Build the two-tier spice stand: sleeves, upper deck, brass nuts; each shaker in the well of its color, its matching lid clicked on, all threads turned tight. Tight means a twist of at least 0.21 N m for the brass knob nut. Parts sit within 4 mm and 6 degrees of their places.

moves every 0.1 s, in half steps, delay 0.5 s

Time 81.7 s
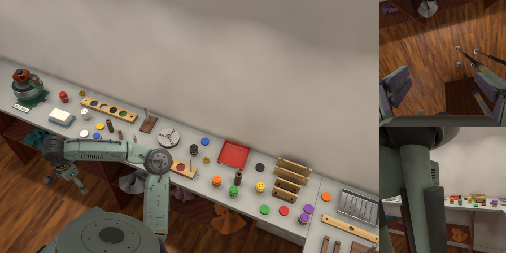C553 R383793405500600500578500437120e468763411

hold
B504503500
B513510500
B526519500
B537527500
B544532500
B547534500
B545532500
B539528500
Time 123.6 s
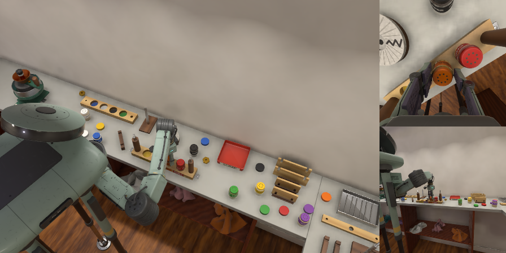C553 R472835459500600500546500411050e455777370

R504436497
R511434492
R527446478e485484494
R550458460e482494486
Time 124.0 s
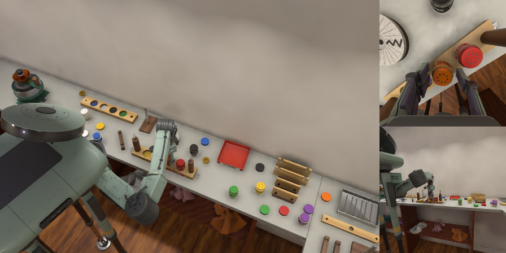C553 R472834459500600500546500411056e455777370

R568468452e488506485
R583478448e496512491
R584488467e511510506
R581498492e526506520
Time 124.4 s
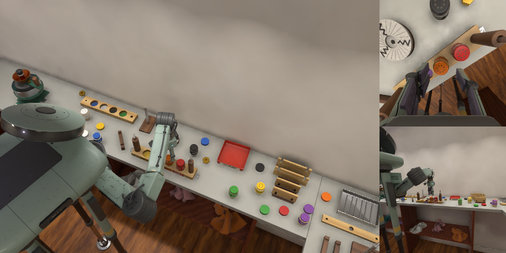C553 R474822458500600500546500411056e454773371

R572506513e535502532
R566510525e538500540
R548508525
R523504516
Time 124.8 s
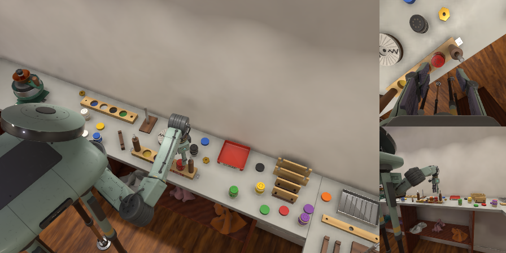C553 R489815448499600501546501411056e451774368

hold
hold
hold
hold
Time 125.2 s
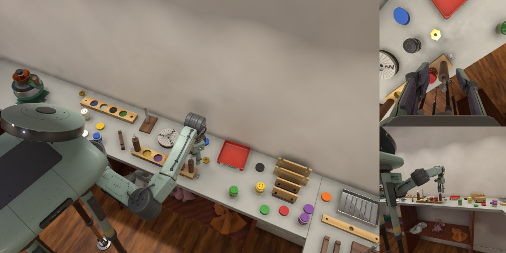C553 R504816450499600500546501411056e458775374

hold
B500498500
B501495500
B502491500
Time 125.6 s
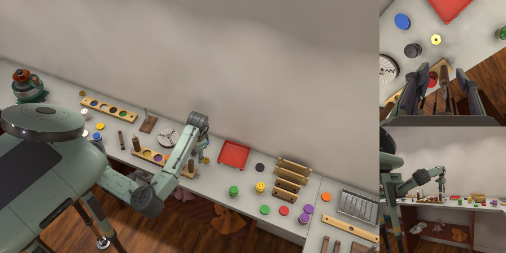C553 R505817452500600500546500411056e460775376

B504487500
B504483500
B505480500
B506478500
B507474500
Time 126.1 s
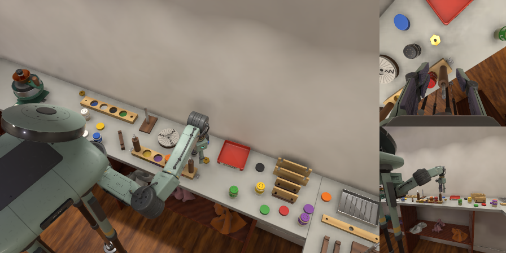C553 R506816451500600500546500411056e461775376

B507471499
B508468499
B509466500
B509463500
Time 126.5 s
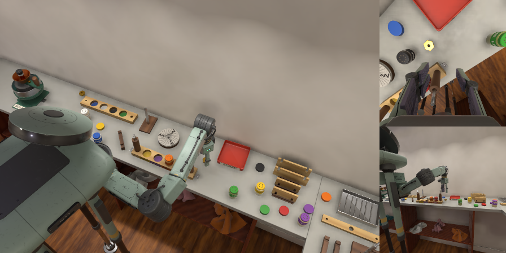C553 R513816448500600500546500411056e467775373

B509461500
B510460500
B511457500
B511457499
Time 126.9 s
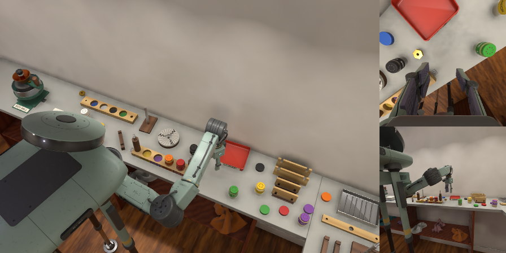C553 R525816442500600500546500411056e478775367

B511456499
B511454500
B511454500
B512454500
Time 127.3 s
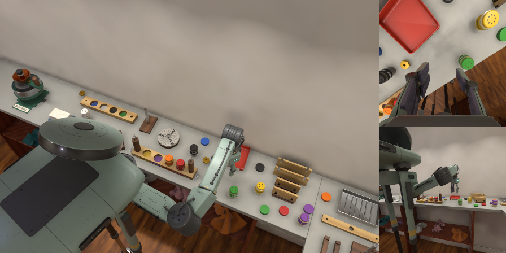C553 R541816435500600500546500411056e493775360

B512455499
B512455500
B511455500
B511457500
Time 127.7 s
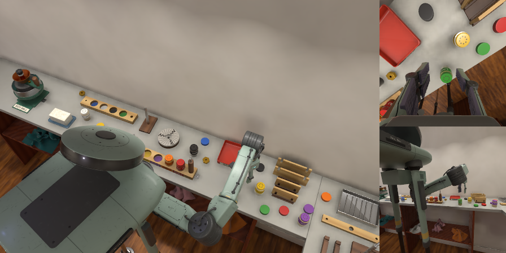C553 R559817426500600500546500411056e511775352

B510458499
B510459499
B510461500
B509463500
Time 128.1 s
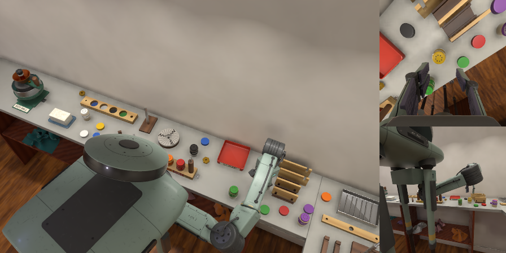C553 R577817418500600500546500411056e529775343

B509465500
B508468500
B507472500
B506474500
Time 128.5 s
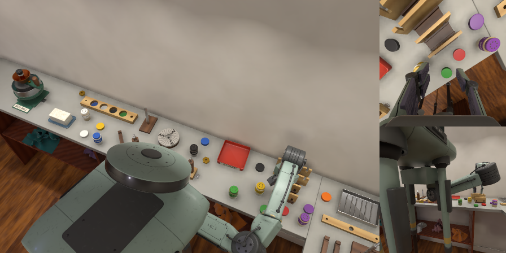C553 R594817409500600500546500411056e546775335

B506478500
B505481499
B504484499
B503487500
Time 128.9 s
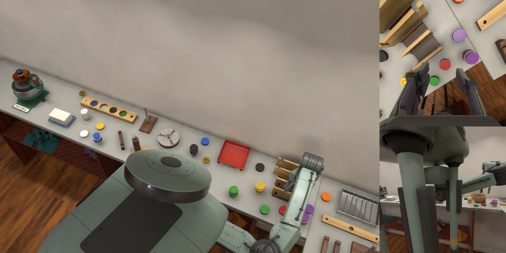C553 R608817403500600500546500411056e562775327

B502491500
B501495500
hold
hold
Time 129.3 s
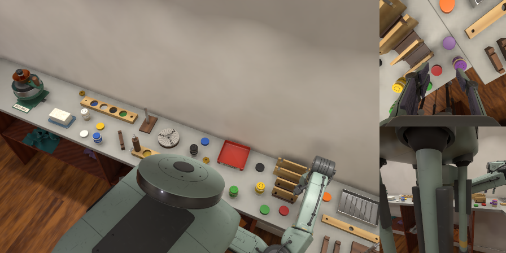C553 R616817399500600500546500411056e570775323

hold
R499520472500500500506
R499540445
R499556441
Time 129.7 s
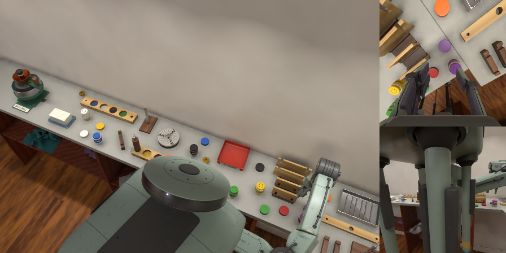C553 R618817398500600500546500411056e573775322

R501556460e481530468
R498538481
R498512495
hold
hold
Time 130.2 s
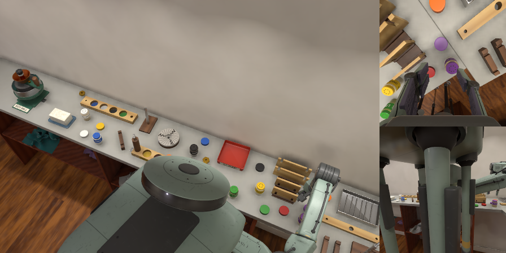C553 R618822390500600500546500411062e569780315

R501516498
R501532498
R501536498
R500530500500500500482
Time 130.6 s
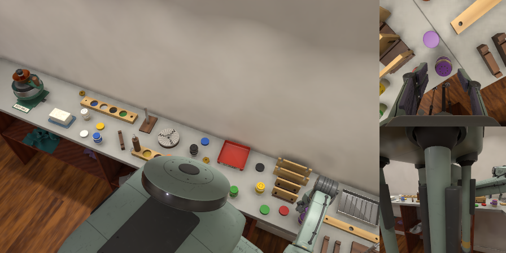C553 R618828387500600500546500411062e567782313

R500520500
R500510500
hold
hold
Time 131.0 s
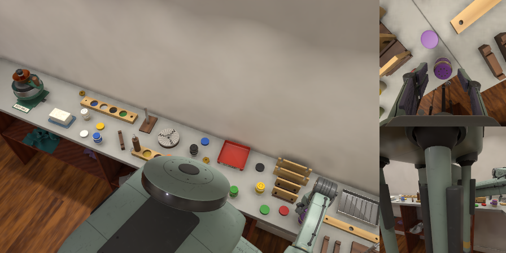C553 R618833386500600500546500411062e568784313

R500500500500500500493
hold
hold
hold
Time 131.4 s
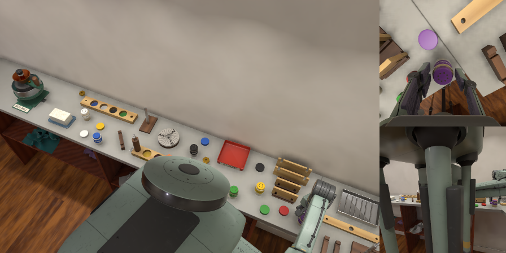C553 R618836386500600500546500411047e568787312

R500500500500500500494
hold
hold
R489476508500496500500e496482503
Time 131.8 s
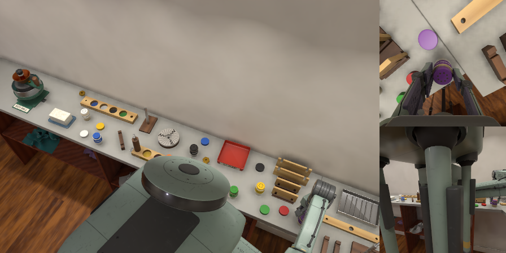C553 R618836386500600500546500411041e568787312

R473452518500492500500e495468506
R449440534500490500500e495464509
R429446547500486500500e498466512
R417454556500484500500
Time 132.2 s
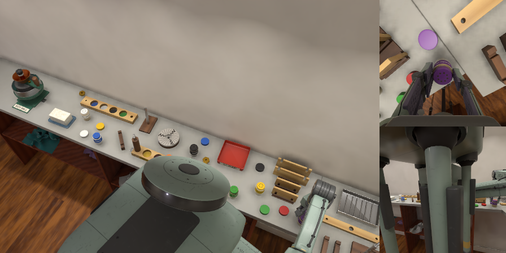C553 R618836386500600500546500411041e568787312

R412462558499482502500
R411468560501480503500e512474524
R411474560501480503500e514472530
R408476561502480501500e517474533
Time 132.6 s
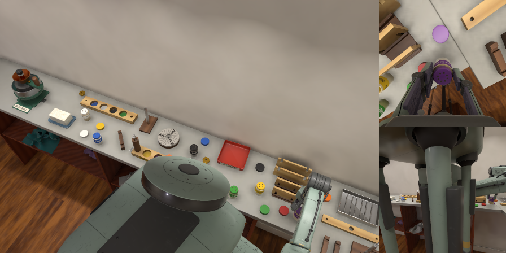C553 R611827391500600500551500414040e567782313

R410478561500478500500e522472541
R410480561499478502500e540488554
R407482562501478503500e550500564
R407484562501476503500e543490569
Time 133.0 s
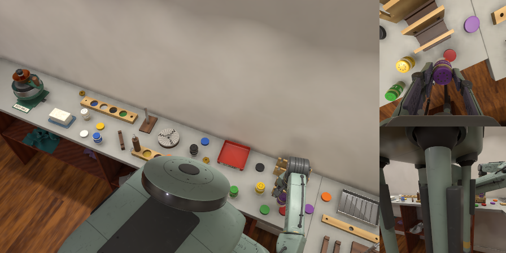C553 R592819404500600500562500422040e568776317

R407484562502476501500e544488581
R407486562502476501500e546494594
R410486561501474503500e538488601
R408486561501474503500e535492615
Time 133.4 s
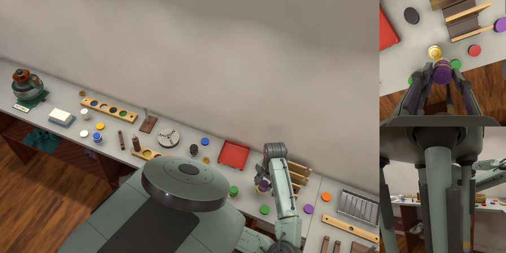C553 R573815416501600499573499432040e573770326

R405486561502476501500e529490623
R405488557502476501500e523498631
R405488557499474502500e515504641
R403490558499474502500e502504645
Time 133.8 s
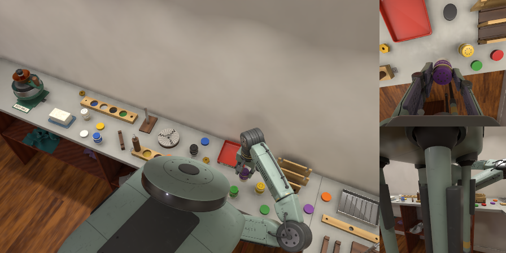C553 R554812429501600500584499446040e583768343

R404492556502476501500e488504640
R401492552502476501500e475502636
R403494549502476501500e462494622
R401496548502476501500e454504625
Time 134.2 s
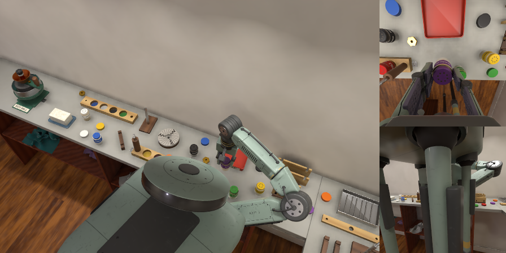C553 R534809441501600500593499462040e589766368

R400498545502478501500e445502616
R398502540501478503500e438510612
R395506534501478503500e431516608
R395512525502480501500e425508592
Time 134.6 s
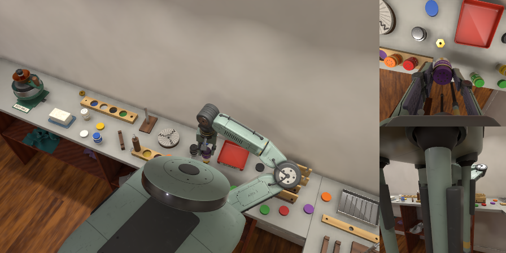C553 R513807453501600499598499480040e586766399

R396520518502482501500e422496572
R396528514502482501500e420514576
R400536511502482501500e421536579
R419550508499484502500e436536559
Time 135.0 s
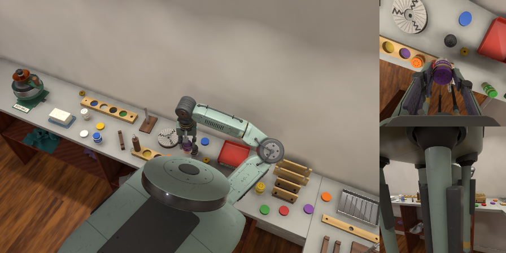C553 R488807462500600499600500499040e570767430

R440560507499486502500
R467566503501490503500
R487562503502492501500
R500538500
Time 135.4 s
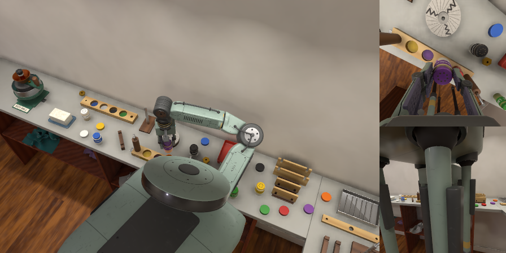C553 R469812465501600500599499511040e557768443

R502514501
hold
R502500501
hold
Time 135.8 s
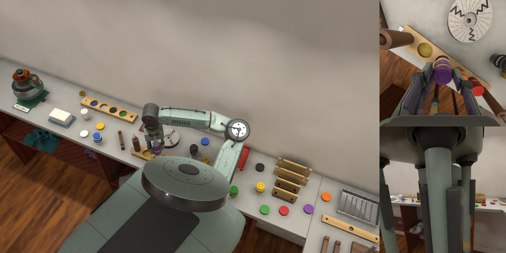C553 R458826466500600500598500520040e546776454

R502504496
R501510494
R501512494
R501512498
R500516500
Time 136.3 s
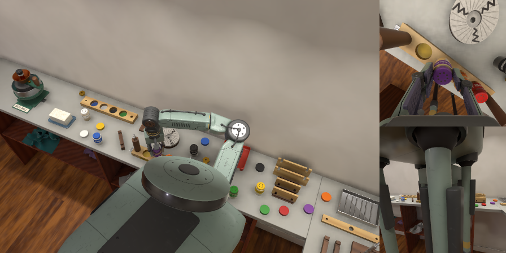C553 R458828466500600500598500521040e546777454

R500520500
R500518500
R500512500
R500506500
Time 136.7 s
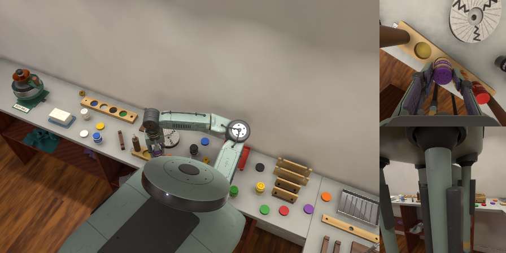C553 R458830465500600500598500521040e547778454

R500502500
hold
hold
R500502500500500500515
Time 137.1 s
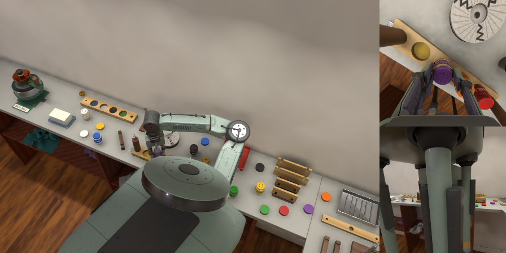C553 R458834466500600500598500521040e547780455

hold
hold
hold
hold
hold
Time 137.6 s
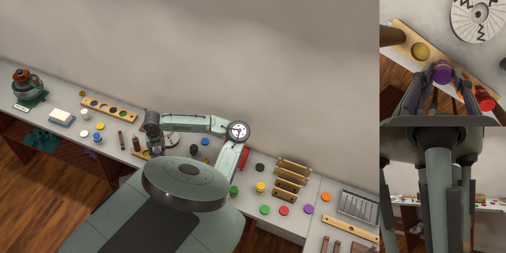C553 R458834465500600500598500521041e547780455

R500484500500498500500
R500456500500494500500e499478493
R511438501500490500500e506472488
R530442499500488500500e521480481
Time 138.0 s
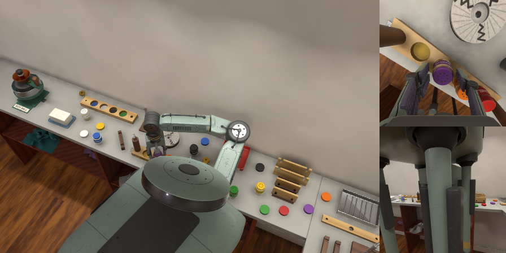C553 R458835465500600500598500521056e547781455

R556454500500486500500
R585464501500482500500
R602472499500478500500
R609478498498476499500e583520444
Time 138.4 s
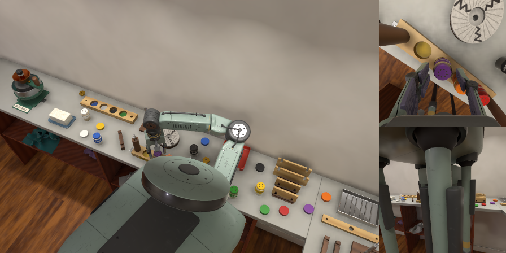C553 R458829466500600500597500524056e547779454

R608484495498476499500e581498425
R611490490498476499500e582484407
R609494480501474498506e576494404
R610498474501472498500e570500399
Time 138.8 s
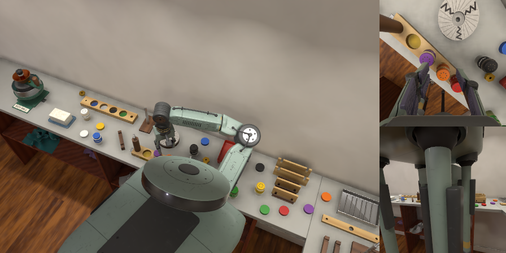C553 R472819466500600501594500535056e556777448

R607502467498472499500e564502393
R606504460498472499500e556498383
R602506456499472497500e548498376
R601510453499470497500e538502373
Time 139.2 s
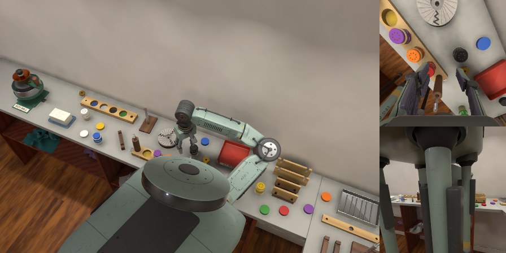C553 R495816464499600500586501551056e574778433

R598512449498472499500e528502368
R597514447500472500500e515498362
R595514446501472498500e504500365
R596516444499474497500e496508372
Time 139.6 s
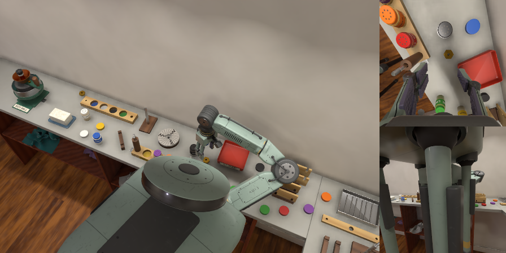C553 R518816456499600500573500568062e588779410

R593518442498476499500e487512381
R593518442498476499500e477506383
R594518440498478499500e470506388
R595520443498480499500e465502398
